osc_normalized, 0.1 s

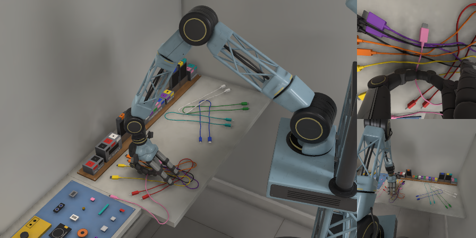R 669 15 832, -15 -1 -99, -98 11 15, 0, tips 0 -11 158, 30 112 168, 0 6 160, -30 112 168. Base. Camera 116 1435 2290, 22 -76 -61, -96 -27 -2

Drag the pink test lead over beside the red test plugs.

[0.033, -0.008, 0.005, 0.001, -0.001, 0.105, 1.00, 0.000, 0.000, 0.000, 0.000, 0.000, 0.000, 0.000, 0.000, 0.000, 0.000, 0.000, 0.000, 0.000, 0.000, 0.000]
